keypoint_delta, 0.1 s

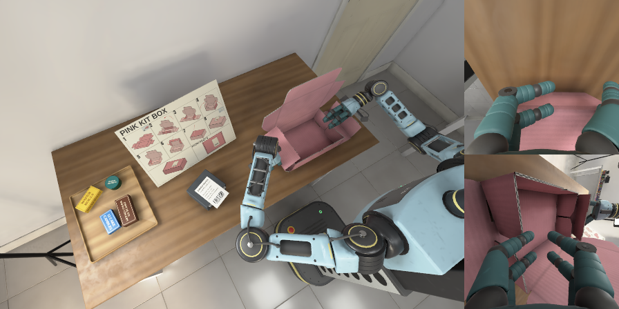R 448 800 528, -71 58 -39, -50 -81 -29, 19, tips 19 -19 132, 19 17 131, -19 17 131, -19 -16 131. L 181 834 349, 26 95 15, -49 0 87, 65, tips 19 91 116, 19 10 116, -19 11 114, -19 92 115. Base. Camera 898, 1 91 42, 100 -1 0

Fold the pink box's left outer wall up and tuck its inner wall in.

R499514501510514501491482492t502481502i500500500m500500500r500480503 L504500504551474524547474532t500501500i500500501m500499502 B500500500
